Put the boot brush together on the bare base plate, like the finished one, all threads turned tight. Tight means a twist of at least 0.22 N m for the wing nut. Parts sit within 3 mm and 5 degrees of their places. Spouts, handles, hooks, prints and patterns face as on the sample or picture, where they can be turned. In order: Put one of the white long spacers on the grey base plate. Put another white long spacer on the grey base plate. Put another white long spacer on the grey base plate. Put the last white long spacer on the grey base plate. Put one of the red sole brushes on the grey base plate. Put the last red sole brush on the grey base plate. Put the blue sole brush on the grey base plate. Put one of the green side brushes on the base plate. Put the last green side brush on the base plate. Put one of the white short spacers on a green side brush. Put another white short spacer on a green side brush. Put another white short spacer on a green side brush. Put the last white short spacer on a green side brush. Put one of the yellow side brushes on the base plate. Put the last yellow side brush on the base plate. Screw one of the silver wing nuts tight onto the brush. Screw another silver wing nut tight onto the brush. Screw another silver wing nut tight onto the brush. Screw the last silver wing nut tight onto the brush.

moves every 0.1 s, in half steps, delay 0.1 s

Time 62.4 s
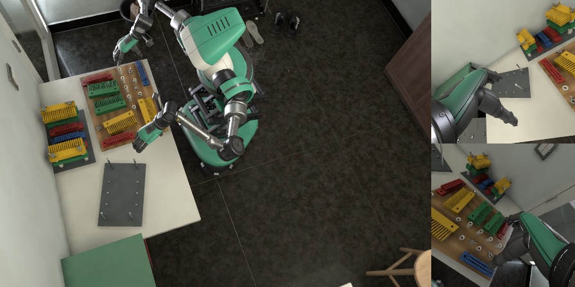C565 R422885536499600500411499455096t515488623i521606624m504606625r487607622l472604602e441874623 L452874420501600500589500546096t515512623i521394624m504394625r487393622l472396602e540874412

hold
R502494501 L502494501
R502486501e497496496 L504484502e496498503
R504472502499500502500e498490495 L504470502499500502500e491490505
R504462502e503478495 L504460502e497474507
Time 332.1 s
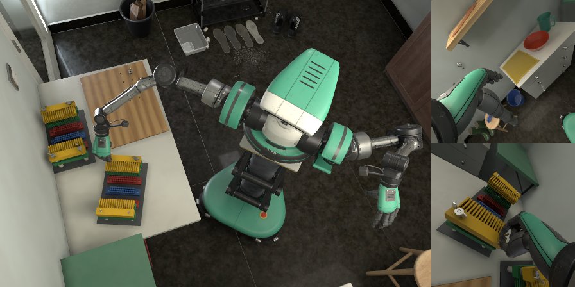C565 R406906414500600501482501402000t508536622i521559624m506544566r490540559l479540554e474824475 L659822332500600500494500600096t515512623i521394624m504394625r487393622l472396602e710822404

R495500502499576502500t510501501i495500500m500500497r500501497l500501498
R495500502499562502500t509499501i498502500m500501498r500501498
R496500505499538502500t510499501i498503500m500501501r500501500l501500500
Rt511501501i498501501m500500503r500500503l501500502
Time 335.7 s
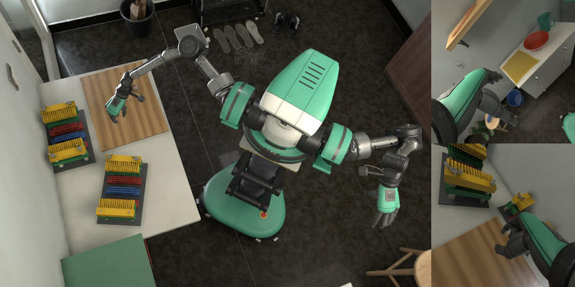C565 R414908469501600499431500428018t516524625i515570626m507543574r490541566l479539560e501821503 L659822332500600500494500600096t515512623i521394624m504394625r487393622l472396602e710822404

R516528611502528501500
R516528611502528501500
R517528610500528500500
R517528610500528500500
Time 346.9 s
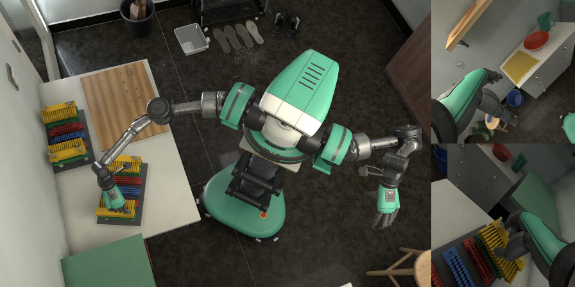C565 R425903360500600500545500411029t515518624i513582625m506543574r490540566l479539560e466838442 L659822332500600500494500600096t515512623i521394624m504394625r487393622l472396602e710823404

R550500484i502492500
R538502462i502494500
R508502451
R478502452i500503501
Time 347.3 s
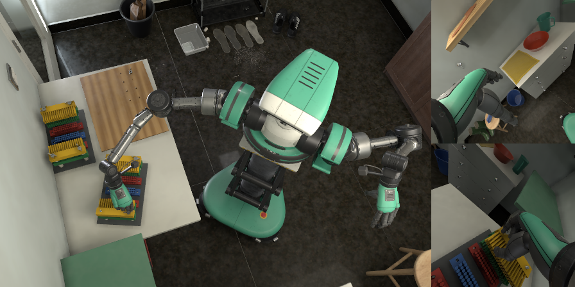C565 R433903357500600500545500411023t515518624i516569625m506543574r490540566l479539560e466839441 L659822333500600500494500600096t515512623i521394624m504394625r487393622l472396602e710823404

R458502476i500506501
R448504502i499507501
R459506531i498508501
R482506547i498503500
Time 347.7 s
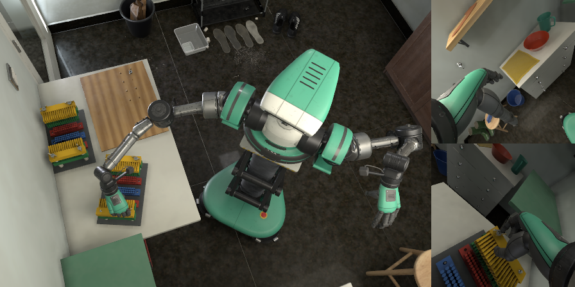C565 R425903354500600500546500411027t515519624i516577626m506543574r490540566l479539560e467841433 L659822332500600500494500600096t515512623i521394624m504394625r487393622l472396602e710823404

R513502548e495482562
R539498534i500495499
R552498507i501493499
R551500480
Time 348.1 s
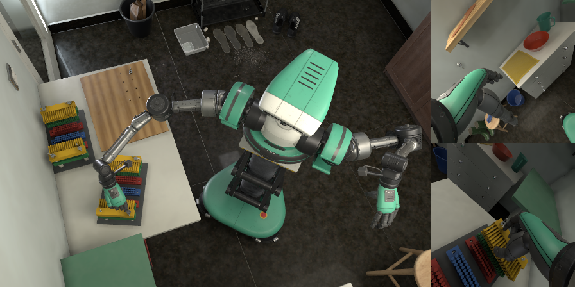C565 R428903361500600500545500411028t515518624i513579625m506543574r490540566l479539560e466838444 L658822332500600500494500600096t515512623i521394624m504394625r487393622l472396602e710822404

R531502457i502496500
R502502448
R473502459i501503501
R454502481i500505501
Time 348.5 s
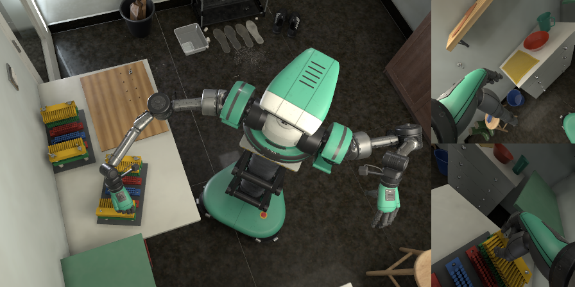C565 R432904354500600500545500411024t515518624i516570625m506543574r490540566l479539560e466839437 L659822333500600500494500600096t515512623i521394624m504394625r487393622l472396602e710822404

R453500511i499505501
R463500536i498501500
R490500550
R517500548i499495499
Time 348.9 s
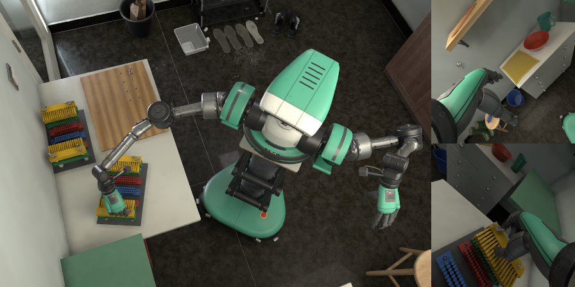C565 R424904357500600500546500411028t515519624i515580626m506543574r490540566l479539560e467840436 L659822332500600500494500600096t515512623i521394624m504394625r487393622l472396602e710822404

R543500527i500494499
R553500501i501493499
R546500473i502494500
R528502456
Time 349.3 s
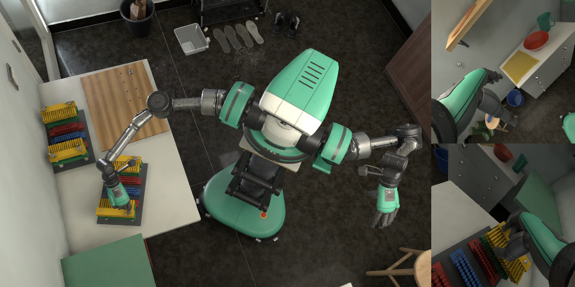C565 R431904360500600500545500411025t515518624i514573624m506543574r490540566l479539560e466839444 L659822332500600500494500600096t515512623i521394624m504394625r487393622l472396602e710822404

R495500449e500506443
R474502457i500505501
R483506470i499507501
R506514483i498509501
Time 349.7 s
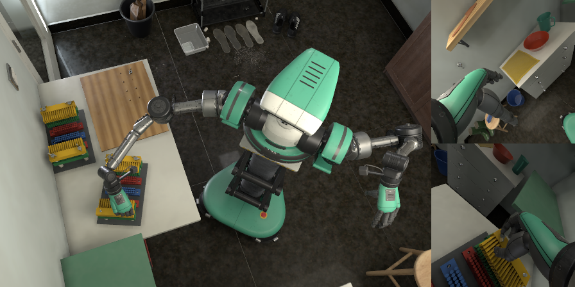C565 R430904352500600500546500411022t515518624i517569625m506543574r490540566l479539560e467840434 L659822333500600500494500600096t515512623i521394624m504394625r487393622l472396602e710822404

R515512492
Ri499501500
hold
Ri500499500
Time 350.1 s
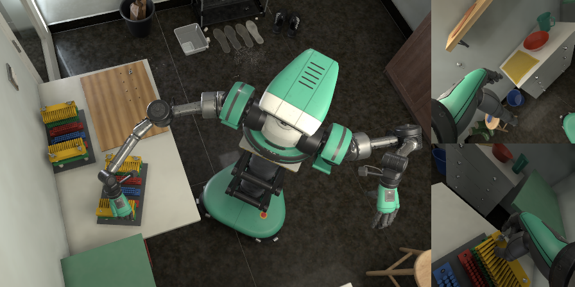C565 R432906351500600500545500411026t515518624i515576625m506543574r490540566l479539560e467840435 L659822332500600500494500600096t515512623i521394624m504394625r487393622l472396602e710822404

R500500500t500503500i500497500
Rt500509500i500492500
Rt500506500i500493500
Rt501512498i502488498m500500499r500500499l500500499
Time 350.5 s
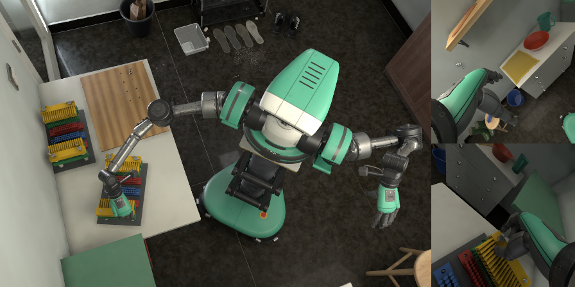C565 R432906351500600500545500411019t515523624i515571626m506543574r490540566l479539560e467840435 L659822332500600500494500600096t515512623i521394624m504394625r487393622l472396602e710822404

Rt502528491i504473491m500500497r500500497l500500497
Rt505541481i507461480m500500497
Rt505537480i507464479m500500497r500500497l501500497
Rt505538479i507464478m500500497r500500497l501501497
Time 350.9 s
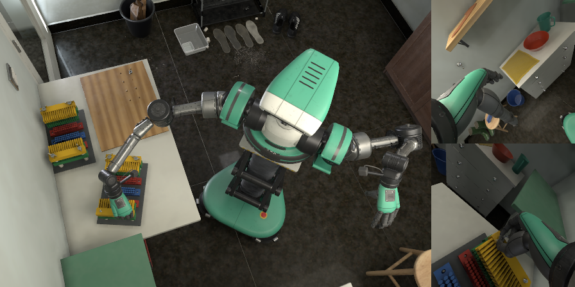C565 R432906351500600500546500411002t516535622i517560623m506543571r490540563l479539557e467840435 L659822332500600500494500600096t515512623i521394624m504394625r487393622l472396602e710822404

Ri507464479m500500497
Rt505535481i507466481m500500497r500500497l500500498
Rt504529485i505470485m500500497l500500498
Rt503523490i504476489m500500497r500501497l500500498
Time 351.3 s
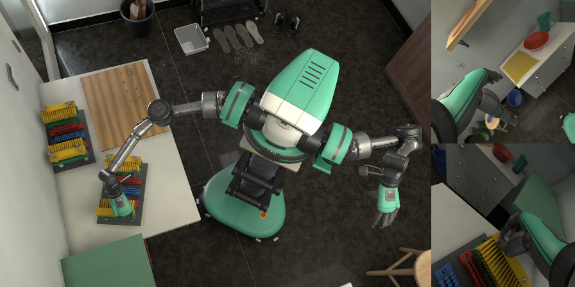C565 R432905351500600500546500411001t516536622i516560624m506543567r490540560l479540554e467840435 L659822332500600500494500600096t515512623i521394624m504394625r487393622l472396602e710822404

R498502499500506500500t502515495i502484494m500500497l500501498
R498502499500532500500t501509498i501490497r500501498
R498502499500562500500t501505499i501494499m500501498r500501498l500501499
R497502501499580502500t501503499i501497499l500501499
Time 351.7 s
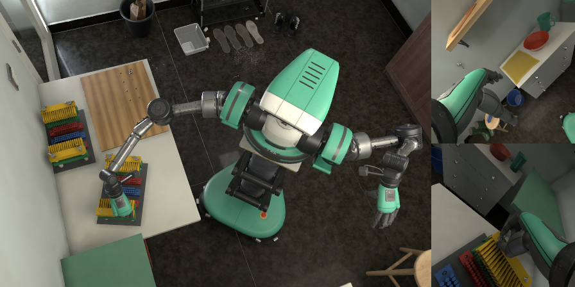C565 R432905351500600500532500405003t515534623i516561624m506543564r490541557l478541552e466839441 L659822332500600500494500600096t515512623i521394624m504394625r487393622l472396602e710822404

R497502501499582502500t501501500i500499500m500501499r499502499
R497502501500580500500m500501501r499501500
R497502501500578500500t502506498i500493498m500500502r500501502l501500501
R502502501500576500500t503513496i502485495
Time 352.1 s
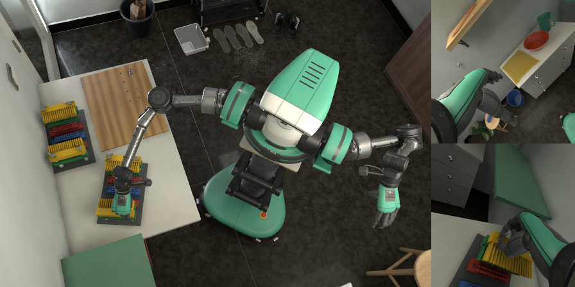C565 R432906351500600501476501403006t515533623i516563625m506545563r490542556l478542551e466835449 L659822332500600500494500600096t515512623i521394624m504394625r487393622l472396602e710822404

R502502501500578500500t503514495i502485494r500500501
R500502500500580500500t503516495i502483494m500500499r500500499e498496486
R500502500500582500500t504516494i502482493l500500499
R499500502502584501500t504518494i502481493
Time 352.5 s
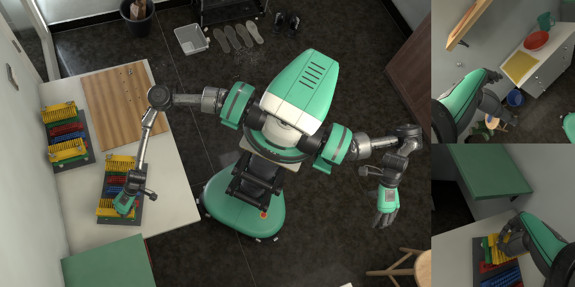C565 R432906351500600500429500429003t515534623i516561624m506544564r490543557l479541552e466835448 L659822332500600500494500600096t515512623i521394624m504394625r487393622l472396602e710822404

R499500502502584501500t503515495i502484495m500501499
R499500502500584500500t503510497i502489497r499501499
R499500502500584500500t502503499i500496499
R499500502502584501500t502502500i500498500m500500501e507510428
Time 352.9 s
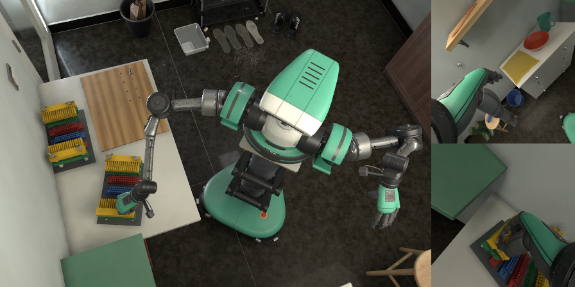C565 R432906351500600499402500481004t515534623i516561625m506545563r490543556l478541551e466838437 L659822332500600500494500600096t515512623i521394624m504394625r487393622l472396602e710822404

R499502502502582501500t502502500m500499502r500499501l500500501
R501500503502560501500m500499503r500499502l500499502
Rm500499503r500499503
Rl501499502
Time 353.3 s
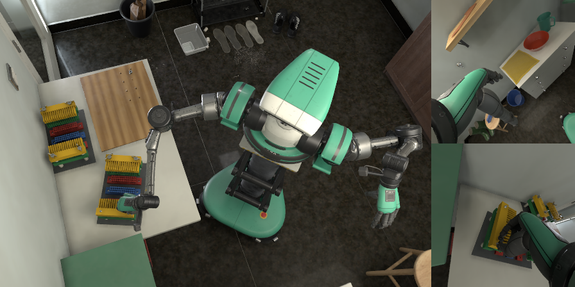C565 R432905351500600500404500528006t514532624i516561625m506544565r490542558l478541552e468839426 L659822332500600500494500600096t515512623i521394624m504394625r487393622l472396602e710822404

R500502504500500500500i499499500m500500502r500499502l501500502
Rt503502500m500500502r500499502l501500502
Rm500500503r500499502l500500502
R501502503501500498500t502502500i499500500m500500503r500500502l500499502
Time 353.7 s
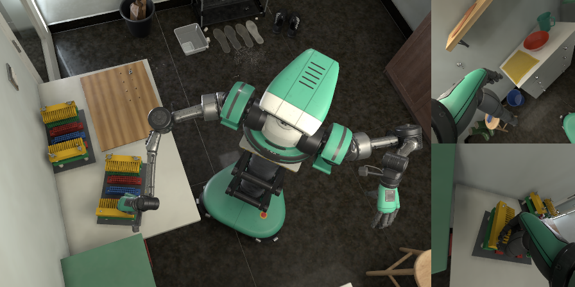C565 R432905351499600499404499529006t514532624i516561625m507544568r490541561l479540555e468839426 L659822332500600500494500600096t515512623i521394624m504394625r487393622l472396602e710822404

R501502503501520498500r500500502
R501502503500548500500m500500502l501500502
R501502503500568500500r500500501l501500501
R501502503501574498500t502502500r500500501e524508430
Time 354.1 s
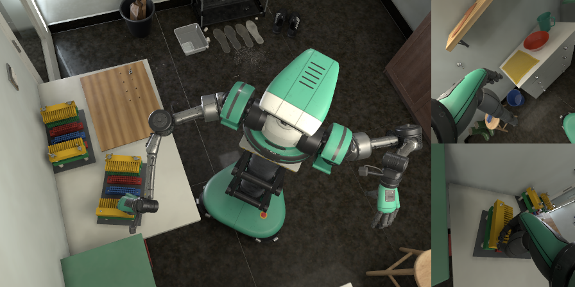C565 R432905350499600499413500549006t513532624i516561625m507544571r490541563l479540557e470841419 L659822332500600500494500600096t515512623i521394624m504394625r487393622l472396602e710822404

R501502503501574498500t503500500i499501500m500500501l500500501
R503502504500574500500
R503502504500576500500
R504502502501574498500r500499501
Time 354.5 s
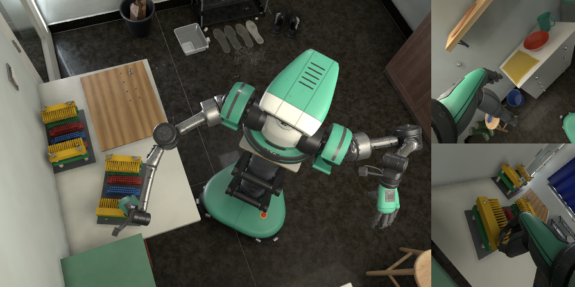C565 R431905351499600499449500586007t510530624i516560625m507544572r490541564l478540558e476843405 L659822332500600500494500600096t515512623i521394624m504394625r487393622l472396602e710822404

R504502502501554498500
R504502502500526500500
Rm500500501
Rt508504500i499501500
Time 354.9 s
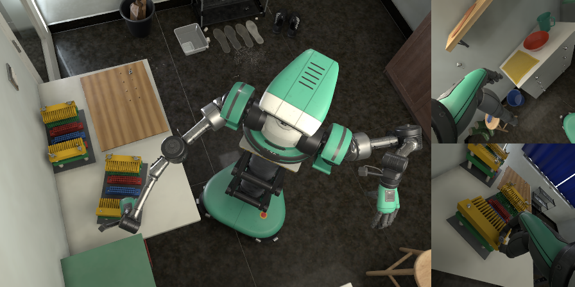C565 R431905351499600500477500597007t508530624i517560625m507544572r490540564l478540558e482843396 L659822332500600500494500600096t515512623i521394624m504394625r487393622l472396602e710822404

hold
R504500500t507502500i499503500
Rt506495501i498509501m500500501r500500501l501500501
Rt506490501i498514501l500500501
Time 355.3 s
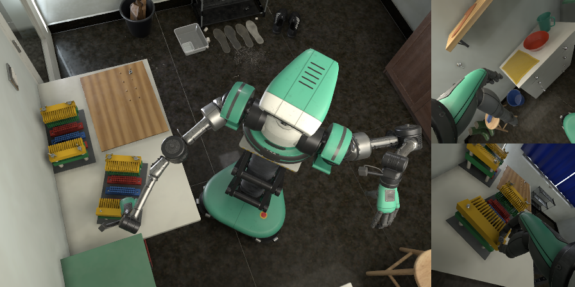C565 R431906351499600500477500597007t509530624i517560624m507544573r490540564l478540558e482843396 L659822332500600500494500600096t515512623i521394624m504394625r487393622l472396602e710822404

Rt507489501i498515501m500500501r500500501
Rt507489500i497516501r500500501
Rt505493500i498510500
Rt502497500i500503500
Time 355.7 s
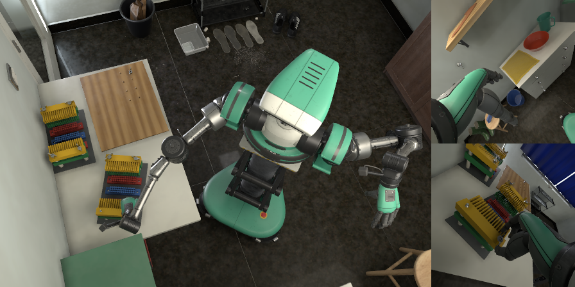C565 R432905351499600500478500597027t515518625i515576626m507544574r490540566l478540559e482843396 L659822332500600500494500600096t515512623i521394624m504394625r487393622l472396602e710822404

Rt499501500i500498500
R498500499500480500500i501497500
R500500500500454500500t499502500i501496500
R499502502500438500500
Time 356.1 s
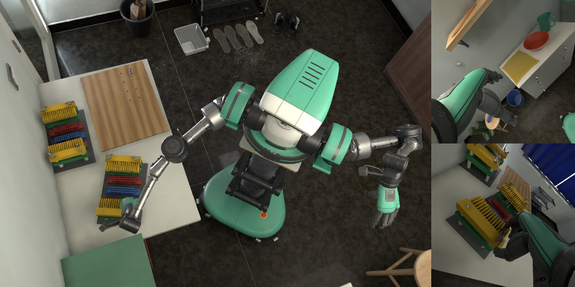C565 R432905351499600500469500595028t515517625i515576625m507544574r490540566l478540559e479843401 L659822332500600500494500600096t515512623i521394624m504394625r487393622l472396602e710822404

R499500502500434500500e460488567
R502494501501452498500
R500486500501478498500
R499480497i500501500
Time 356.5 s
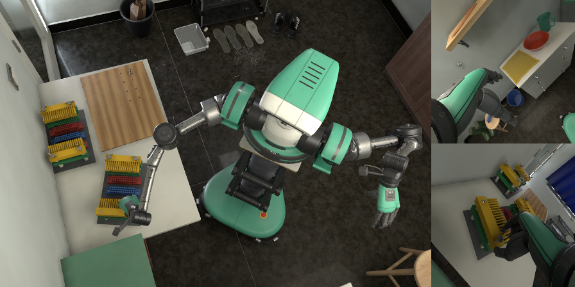C565 R432905351500600500435500576026t515518625i515574625m507544574r490540566l478540559e473841411 L659822333500600500494500600096t515512623i521394624m504394625r487393622l472396602e710822404

R498478499
R500478500
R502480501
R500486500
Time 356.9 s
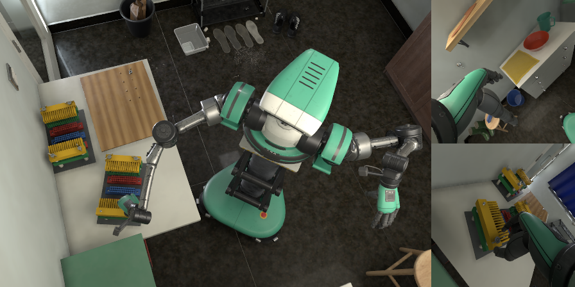C565 R432901351500600500435500576026t515518625i515575625m507544574r490540566l478540559e472840412 L659822332500600500494500600096t515512623i521394624m504394625r487393622l472396602e710822404

R500492500
hold
hold
R498502499498500499500
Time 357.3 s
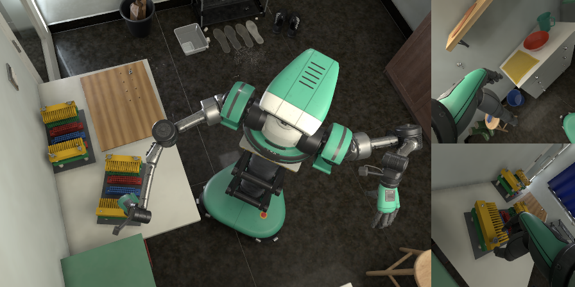C565 R432899351500600500435500576026t515518625i515575625m507544574r490540566l478540559e472839412 L659822332500600500494500600096t515512623i521394624m504394625r487393622l472396602e710822404

R499502497497492501500
R499502497497458501500
R498500499500422500500
R499500502500400500500e470480592
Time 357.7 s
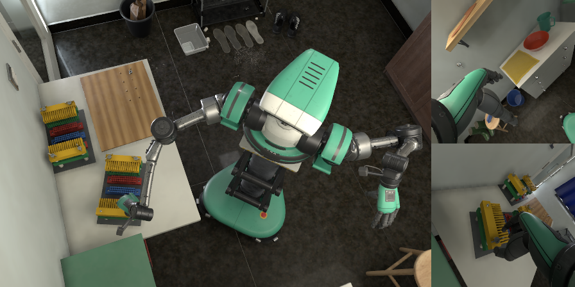C565 R431900350500600499417500555026t515518625i515575625m507544574r490540566l478540559e469839419 L659822332500600500494500600096t515512623i521394624m504394625r487393622l472396602e710822404

R499500502500396500500
R500500500500396500500
R500500500500396500500
R500500500498396499500
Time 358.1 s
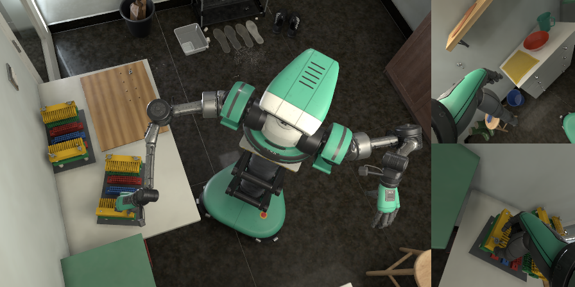C565 R432900350500600500401500485026t515518625i515575625m507544574r490540566l478540559e466836438 L659822332500600500494500600096t515512623i521394624m504394625r487393622l472396602e710822404

R500498500498396499500
R500498500498400499500
R500498500498406499500
R497500501498412499500
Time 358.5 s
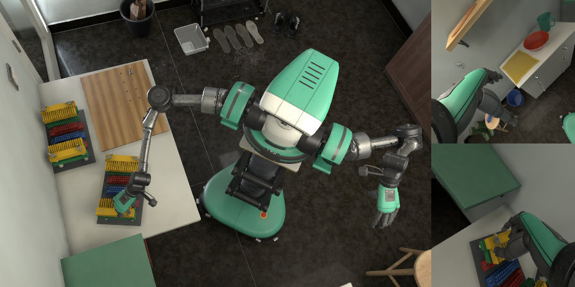C565 R432900350500600501435501424026t515518625i515575625m507544574r490540566l478540559e466834450 L659822332500600500494500600096t515512623i521394624m504394625r487393622l472396602e710822404

R498500499498418499500
R496498498498422499500e499496493
R498498499498422499500
R498498499497420501500
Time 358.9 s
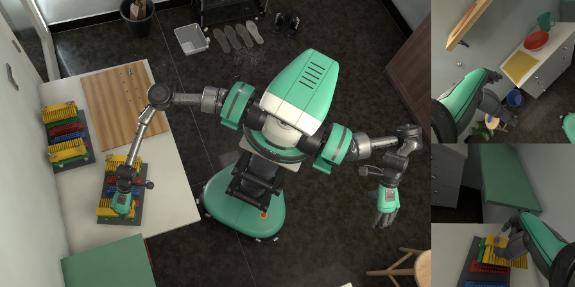C565 R432900350500600501486500401026t515518625i515575625m507544574r490540566l478540559e466834449 L659822332500600500494500600096t515512623i521394624m504394625r487393622l472396602e710823404

R501500498498414499500
R499500497500406500500
R501498498500404500500
R501500498500410500500
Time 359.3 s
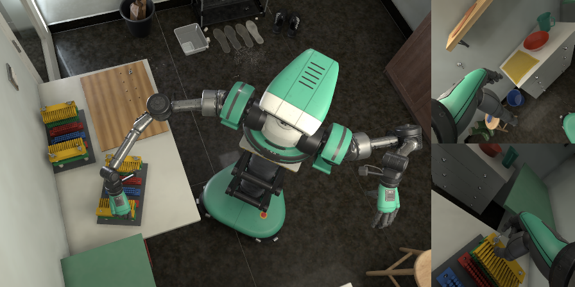C565 R432900350500600500548500412026t515518625i515575625m507544574r490540566l478540559e466838435 L659822332500600500494500600096t515512623i521394624m504394625r487393622l472396602e710823404

R501500498500418500500
R503506499500442500500
R502514501
R498522504
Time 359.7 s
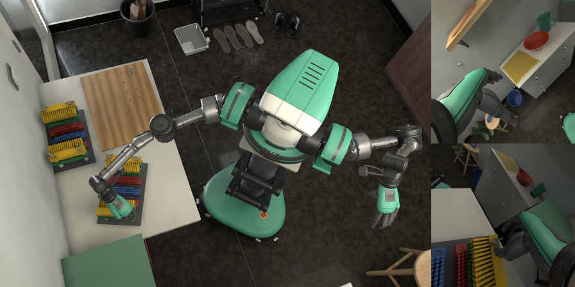C565 R432901350500600499579499439026t515518625i515575625m507544574r490540566l478540559e471841416 L659822332500600500494500600096t515512623i521394624m504394625r487393622l472396602e710823404

R498524504
R500520500
R499516497
hold
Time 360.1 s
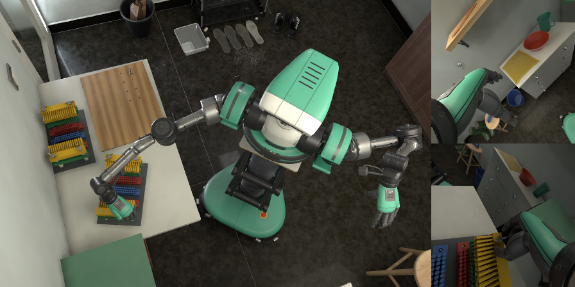C565 R432905350500600499579500438026t515518625i515575625m507544574r490540566l478540559e472843414 L659822332500600500494500600096t515512623i521394624m504394625r487393622l472396602e710823404

R500504500
R500502500500498500500
Rt499501500
R500502500
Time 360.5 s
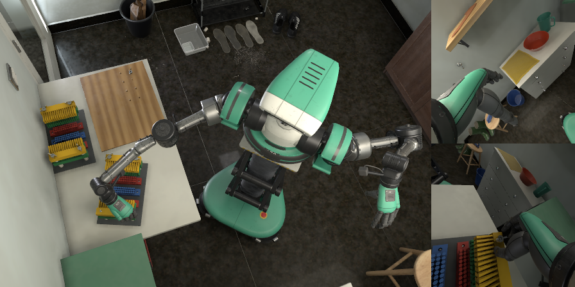C565 R432905350500600499579500439027t516518625i515575625m507544574r490540566l478540559e472843413 L659822332500600500494500600096t515512623i521394624m504394625r487393622l472396602e710823404

hold
Rt499502500i500499500
Rt500507500i500493500
R499502502t500512500i500488500
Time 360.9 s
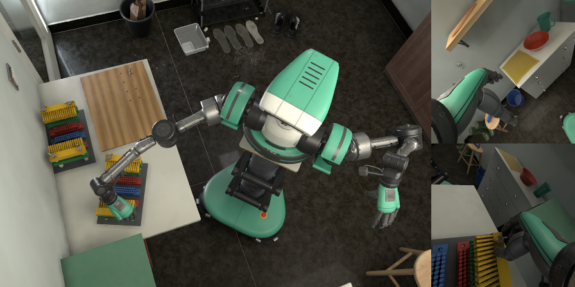C565 R432905350500600500579500439025t515519625i515573625m507544574r490540566l478540559e472843413 L659822332500600500494500600096t515512623i521394624m504394625r487393622l472396602e710823404

R498502504t500510498i500492498r500500499
R498504504t502526492i503477492m500500497r500500497l501500498
Rt505539482i507464482
R500502500500502500500t506540479i508462479m500500497r500500497l501500497
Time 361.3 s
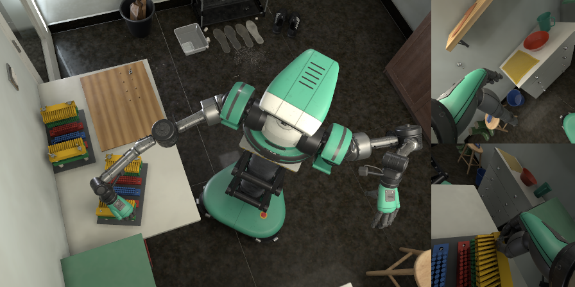C565 R431906350500600500579500439003t516534622i516560623m507544571r490540564l479540558e472843414 L659822332500600500494500600096t515512623i521394624m504394625r487393622l472396602e710823404

R499500502499520502500t505538480m500500497r500500497e481492546
R497500501499544502500t506538479m500500497r500500497l500500498
R497502501500560500500t505535482i506467482m500500497r500500497l500500498
R496502498500574500500t504528486i505471486m500500497r500500497l500501498
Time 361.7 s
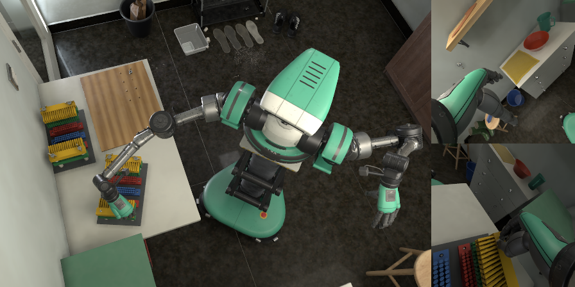C565 R432906351499600500562501422001t514536622i517560623m507544568r490540560l479540555e468841427 L659822333500600500494500600096t515512623i521394624m504394625r487393622l472396602e710822404

R495500497500586500500t505521491i503478491m500500497l501501498
R495502497497590501500t507514495i501486495m500500497r500501497l500501498
R494502499497590501500t509508498i499492498m500500497l500501498
R496502503500584500500t510503500i498498499m500501498
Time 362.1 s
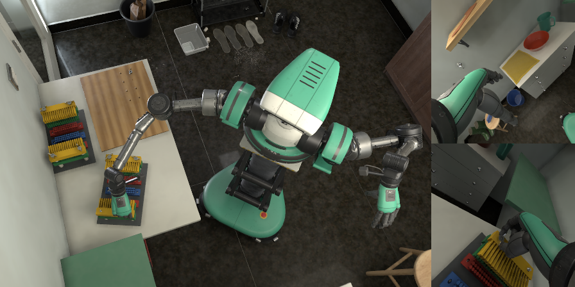C565 R432906350500600501507501400002t508534622i518559624m507544564r490540557l478541552e466838445 L659822332500600500494500600096t515512623i521394624m504394625r487393622l472396602e710822404

R494502504500580500500t511501500i497501500r500501499l500501499
R495502502497566501500t512501501r500502500
R494502504497540501500t514505499i498497499
Rt521512497i499492497m500500501l500499501
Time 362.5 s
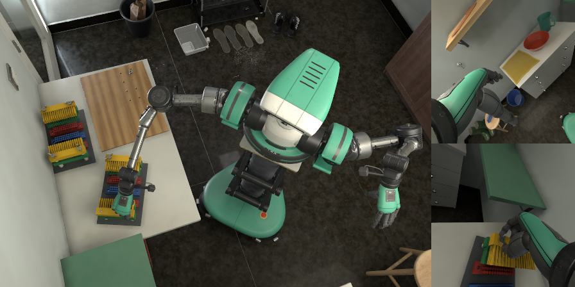C565 R433906350500600500467500406002t501535621i518558623m507545563r490542557l478542551e466835449 L659822332500600500494500600096t515512623i521394624m504394625r487393622l472396602e710822404

Rt524518495i500487495l500499500
Rt525519494i500486494
R490502506501496503500t516511498i500491497
R490502506502470501500t503501500i500498500e499496493
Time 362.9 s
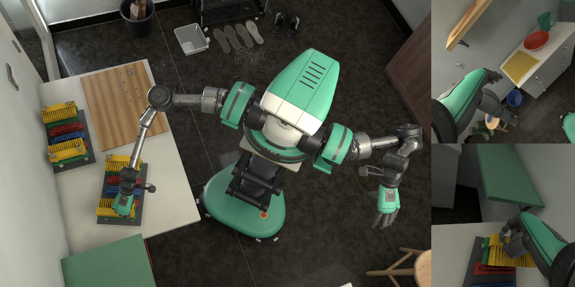C565 R433906350500600500469500405000t502536621i518558623m507545564r490542557l478541551e466835449 L659822332500600500494500600096t515512623i521394624m504394625r487393622l472396602e710822404

R490502506502446501500t499499500i500501500
R491502505500430500500t498498500i500501500
R494502504500422500500t498497500i500501500m500500499
R496488503498440499500t499496500i500501500
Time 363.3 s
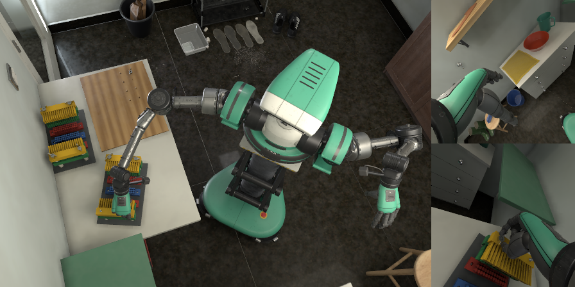C565 R432906351500600500514500401004t501534621i518562624m507545564r490542557l478541551e466837443 L659822332500600500494500600096t515512623i521394624m504394625r487393622l472396602e710822404

R499470502500470500500
R499456502t500499500i500499499
R502452501
R500464500t505497501i499502500m500499504r500499502l500500502
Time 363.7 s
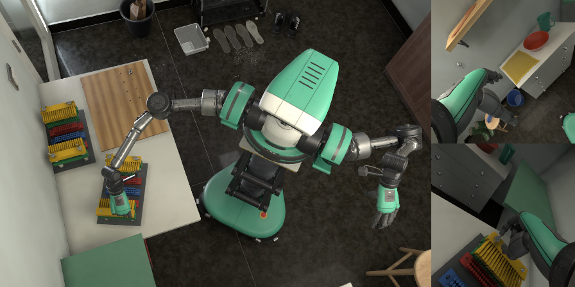C565 R432898351500600500527500404007t501531621i518562624m507545563r490542557l478541551e466836442 L659822332500600500494500600096t515512623i521394624m504394625r487393622l472396602e710822404

Rt509495502i498505501m500499506r500497504l501499503
Rt510494503i498505502m500500506r500498506l501497504
Rt508496502i498504501m499500506l501499505
Rm499500505
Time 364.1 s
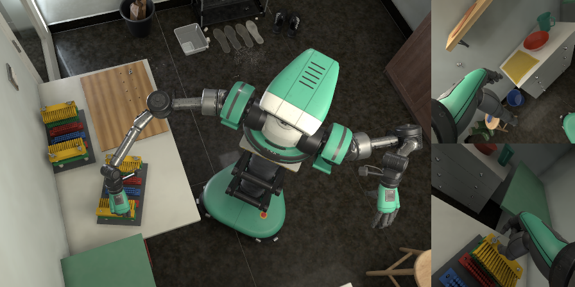C565 R431897351500600500527500404015t512525624i516567625m507544570r490540562l479539556e466836442 L659822332500600500494500600096t515512623i521394624m504394625r487393622l472396602e710822404

Rt503499501i499502500m500500502r500500502l500501503
Rm500500502r500500502l500500502
R503500499r500500502
Rr500500502
